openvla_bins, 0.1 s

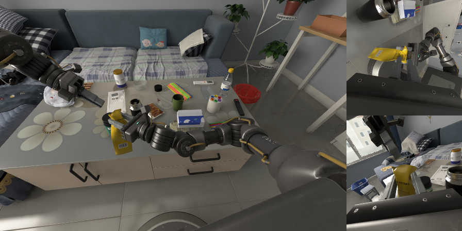R -221 11 534, -89 -32 32, 45 -56 70, 37. L -268 -45 501, 76 52 39, 58 -28 -77, 16. Base. Camera 1101, 1 -70 -71

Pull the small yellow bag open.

128 128 128 128 128 128 87 129 128 128 132 127 135 36 128 128 128
